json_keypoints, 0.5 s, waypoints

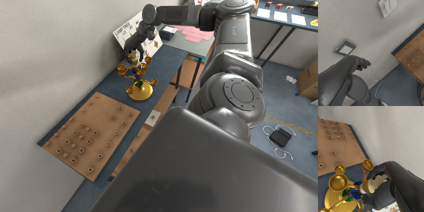R 463 -457 255, -1 -1 -100, 74 67 -1, 37, tips 15 21 124, 24 73 126, 6 72 125, -10 40 66, -22 39 59. L 445 241 540, -26 0 -97, -97 0 26, 96, tips 15 12 123, 21 -106 124, 4 -106 125, -13 -107 122, -28 -104 102. Base. Head -55 57. Camera 32 -59 696, 31 -44 -84, -82 -58 0
{"right": {"points": [464.0, -455.7, 374.9, 442.2, -475.4, 255.2, 484.3, -437.7, 254.6], "thumb": [14.9, 20.9, 124.5], "index": [24.4, 72.9, 125.9], "middle": [5.8, 71.9, 125.3], "ring": [-9.9, 40.4, 65.8], "little": [-21.7, 39.3, 59.3]}, "left": {"points": [476.0, 241.4, 656.3, 388.7, 241.3, 555.6, 500.7, 241.3, 525.3], "thumb": [15.0, 12.0, 123.1], "index": [21.1, -105.6, 124.2], "middle": [4.0, -106.2, 125.3], "ring": [-12.6, -106.9, 121.5], "little": [-28.1, -104.4, 102.2]}, "base": [0.0, 0.0, 0.000], "head": [-0.958, 0.994]}

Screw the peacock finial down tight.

{"right": {"points": [465.2, -455.6, 375.5, 471.1, -479.9, 255.5, 460.1, -430.6, 255.6], "thumb": [14.9, 24.9, 124.5], "index": [23.4, 66.9, 125.9], "middle": [5.8, 68.9, 125.3], "ring": [-10.0, 40.2, 65.3], "little": [-21.5, 39.3, 59.3]}, "left": {"points": [476.1, 240.9, 657.0, 389.0, 241.3, 556.1, 501.1, 241.5, 526.0]}, "base": [0.1, -0.4, 0.000], "head": [-0.955, 0.993]}
